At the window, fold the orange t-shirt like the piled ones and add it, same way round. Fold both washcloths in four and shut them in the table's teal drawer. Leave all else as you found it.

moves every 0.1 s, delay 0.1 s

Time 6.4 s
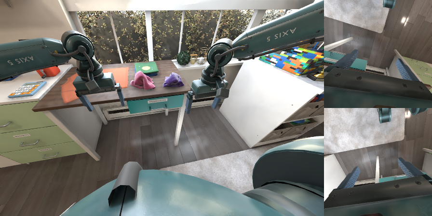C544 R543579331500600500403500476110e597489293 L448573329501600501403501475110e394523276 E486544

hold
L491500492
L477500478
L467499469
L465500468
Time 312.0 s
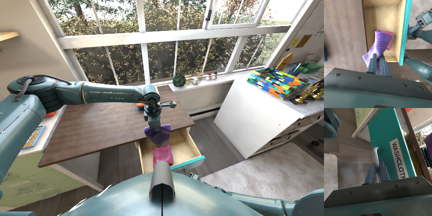C543 R520675293422545543482417553012e611595249 L499612333509599505498505400010e423543309 E500543

L519504498502519501500
L519505498501519501500
L518505498501520501500
L518506498502519500500
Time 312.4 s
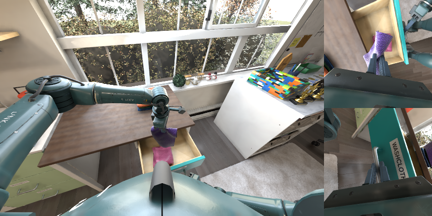C543 R520675293422545543482417553012e611595249 L507614332509599505469507405010e430544311 E500543

L518506499502519500500
L517506499501519501500
L517507499501519501500
L517508499502519500500
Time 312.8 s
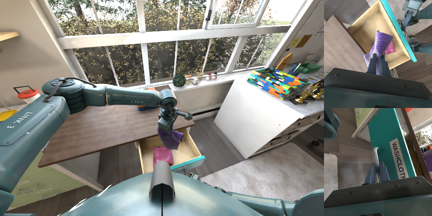C543 R520675293422545543482417553012e611595249 L514617332510599504444509418009e438546312 E500543

L517508499502519500500
L516508500501519501500
L515509500501520501500
L514509500502519501500
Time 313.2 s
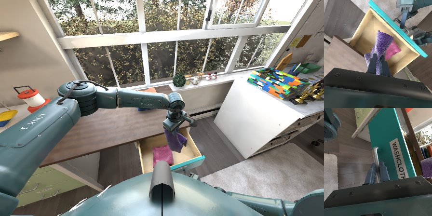C543 R520675293422545543482417553012e611595249 L521621332510599503423510437009e445548312 E500543

L514509500502519500500
L514510500502519500500
L512511501501519501500
L512511501501518501500
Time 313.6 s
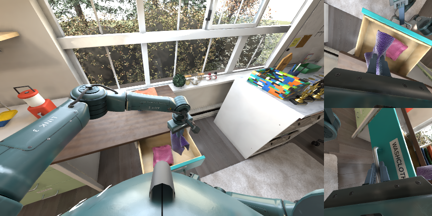C543 R520675293422545543482417553012e611595249 L527625332510599503408510461009e452551311 E500543

L510515501501512500500
L509519501
L509524501
L508527501
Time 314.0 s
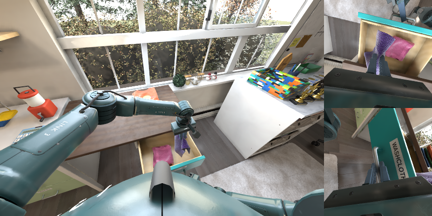C543 R521675293422545543482417553012e611595249 L532633332510600503405510471009e458556309 E500543

L508526501
L508522502
L509518502501500498500
L510514502502500495500
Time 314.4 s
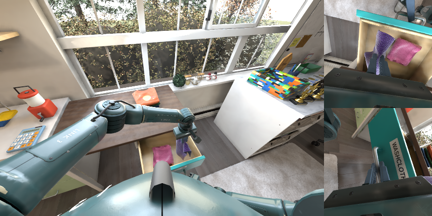C543 R520675293422545543482417553012e611595249 L535644333511599503405511470009e463563306 E500543

L510512503502501494500
L510511503502501494500
L511510503502500494500
L511509503502500494500
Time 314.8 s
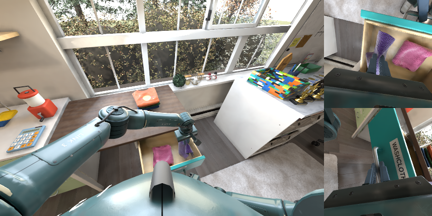C543 R520675293422545543482417553012e611595249 L540649334519598506406520471009e465567305 E500543

L511506504502500494500
L510504504502500494500
L506501502
hold
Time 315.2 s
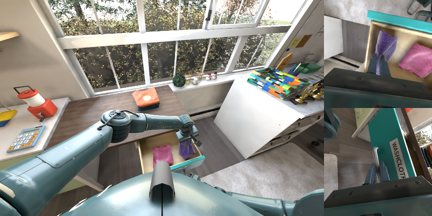C543 R520675293422545543482417553012e611595249 L543651336526596508408527472009e465569303 E500543

hold
L500500500
L500500500500500499500
hold
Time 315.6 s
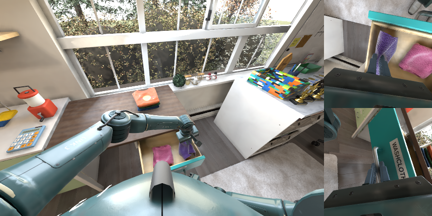C543 R520675293422545543482417553012e611595249 L543650336526596508408528472009e465569303 E500543

hold
hold
hold
hold
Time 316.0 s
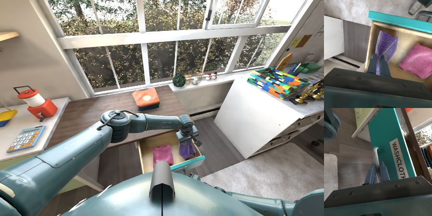C543 R520675293422545543482417553012e611595249 L543650336527596508408528472009e465569304 E500543

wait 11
L501493501
L502487502
L503485502501500499500
L503487501
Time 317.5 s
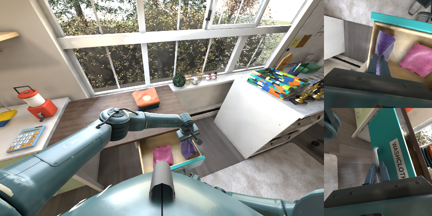C543 R520675293422545543482417553012e611595249 L544646336527596508408528472009e464567305 E500543

L503490502500500498500
L503493502
L504496502
L505498501
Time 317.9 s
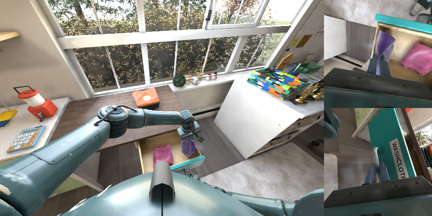C543 R521675293422545543482417553012e611595249 L545643337528596508409530471009e464565305 E500543

L505499501
L504499501
L503500501
hold
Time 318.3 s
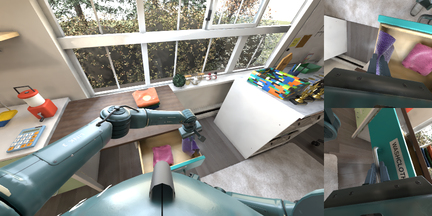C543 R520675293422545543482417553012e611595249 L547643337528596508409530471009e466565305 E500543

hold
hold
hold
hold
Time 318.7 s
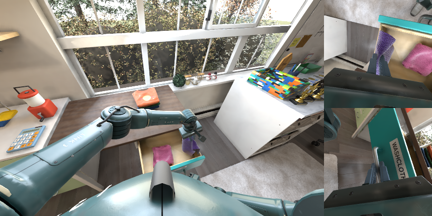C543 R520675293422545543482417553012e611595249 L547643337528596508409530471009e466565305 E500543

hold
hold
hold
hold
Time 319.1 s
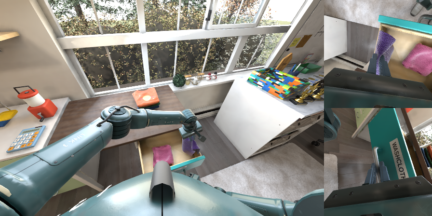C543 R520675293422545543482417553012e611595249 L547643337528596508409530471009e466565305 E500543

L503499501502500496500
L507499502503500492500
L508500502503500490500
L507500502503500490500
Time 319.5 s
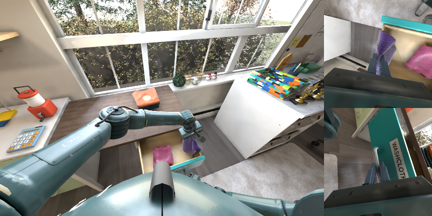C543 R520675293422545543482417553012e611595249 L549643338537592511412538472009e464567305 E500543

L506501502503500490500
L504502501502500491500
L502503500502500494500
L500505500
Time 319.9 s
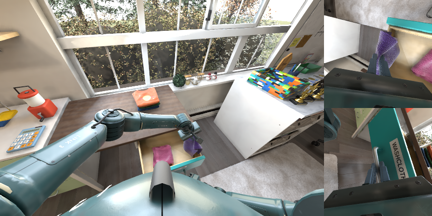C543 R520675293422545543482417553012e611595249 L551643339547587514417549474009e460569305 E500543

L499508500
L498510500
L498511499
L498511499
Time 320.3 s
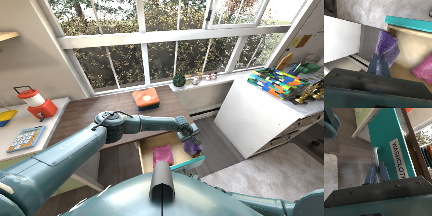C543 R520675293422545543482417553012e611595249 L550647338547587515417550474009e460571304 E500543

L497510499
L496510498
L493510498
L492509498
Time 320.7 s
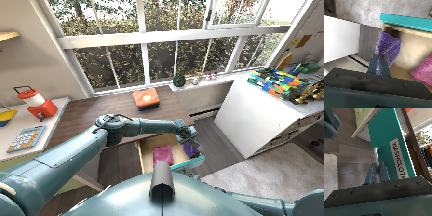C543 R520675293422545543482417553012e611595249 L549651338547587515417550474009e460573303 E500543

L491509497
L490509497
L488509497
L488509496
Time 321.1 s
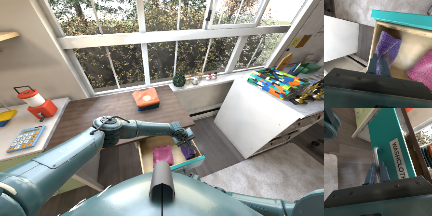C543 R520675293422545543482417553012e611595249 L544656336547587515417550474009e455575303 E500543

L487509495
L487508496
L491505497
hold
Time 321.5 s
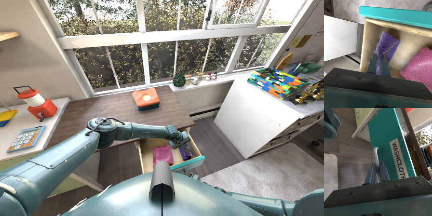C543 R521675293422545543482417553012e611595249 L539659335547587515417550474009e451577302 E500543

hold
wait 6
L497502500
L493503499
L491504497
